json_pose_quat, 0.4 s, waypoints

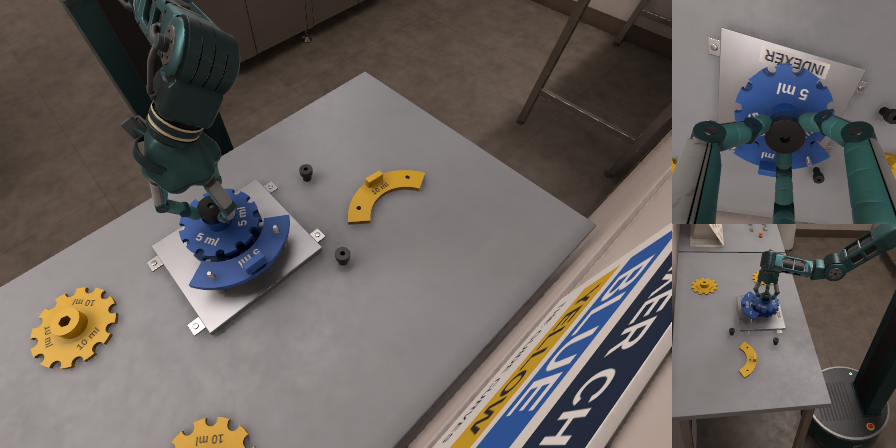R 552 -146 118, 0 1 -100, 26 97 1, 33, tips 0 -23 151, 22 13 151, -23 13 152. Base. Camera 932 -194 575, -42 32 -85, 65 76 -3
{"arm": {"position": [0.552, -0.146, 0.118], "rotation": [0.000, 0.131, 0.991, 0.003], "gripper": 0.033, "thumb": [0.000, -0.023, 0.151], "index": [0.022, 0.013, 0.151], "middle": [-0.023, 0.013, 0.152]}, "base": [0.000, 0.000, 0.000]}

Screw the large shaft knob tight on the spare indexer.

{"arm": {"position": [0.555, -0.147, 0.120], "rotation": [-0.001, 0.201, 0.980, 0.000], "gripper": 0.038, "thumb": [0.000, -0.026, 0.151], "index": [0.025, 0.014, 0.152], "middle": [-0.025, 0.014, 0.152]}}
